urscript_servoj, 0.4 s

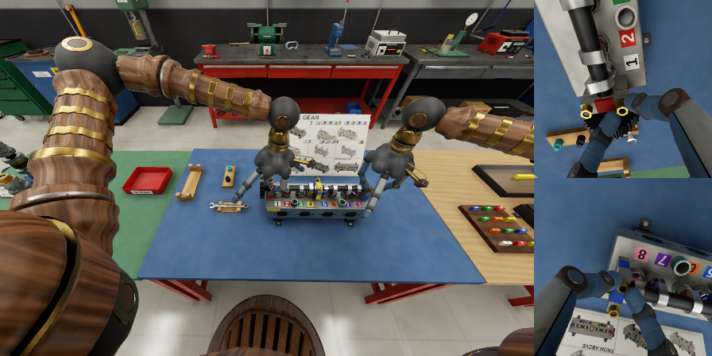R joints 63 98 -90 120 97 -86 -13, 582 -292 181, 0 0 -100, 34 94 0, 12, tips 0 -16 179, 146 0 158, 0 15 179, -146 0 158. L joints 34 108 -96 123 103 -80 130, 522 70 181, -2 9 -100, -72 -69 -5, 13, tips 0 16 179, 146 0 158, 0 -17 179, -146 0 158. Torso joints 267. Base. Head 10 48. Camera 114 12 689, 65 12 -75, 18 -98 0
servoj([1.0942, 1.7124, -1.5633, 2.0970, 1.6966, -1.5061, -0.2222]) # right
rq_move(240) # right
set_thumb([0.000, -0.016, 0.179]) # right
set_index([0.146, 0.000, 0.158]) # right
set_middle([0.000, 0.015, 0.179]) # right
set_ring([-0.146, 0.000, 0.158]) # right
servoj([0.5921, 1.8935, -1.6761, 2.1487, 1.7968, -1.4004, 2.2710]) # left
rq_move(239) # left
set_thumb([0.000, 0.016, 0.179]) # left
set_index([0.146, 0.000, 0.158]) # left
set_middle([0.000, -0.017, 0.179]) # left
set_ring([-0.146, 0.000, 0.158]) # left
set_torso([0.267])
set_base([0.000, 0.000, 0.0000])
set_head([0.1762, 0.8409])

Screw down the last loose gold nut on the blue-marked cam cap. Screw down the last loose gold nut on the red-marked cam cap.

servoj([1.0958, 1.7121, -1.5632, 2.0960, 1.6992, -1.5048, -0.0986]) # right
rq_move(255) # right
set_thumb([0.000, -0.009, 0.176]) # right
set_index([0.143, 0.000, 0.161]) # right
set_middle([0.000, 0.005, 0.174]) # right
set_ring([-0.143, 0.000, 0.161]) # right
servoj([0.5974, 1.8766, -1.6640, 2.1522, 1.7854, -1.4118, 2.1591]) # left
rq_move(255) # left
set_thumb([0.000, 0.011, 0.177]) # left
set_index([0.144, 0.000, 0.160]) # left
set_middle([0.000, -0.009, 0.176]) # left
set_ring([-0.144, 0.000, 0.160]) # left
set_base([0.000, 0.000, 0.0002])
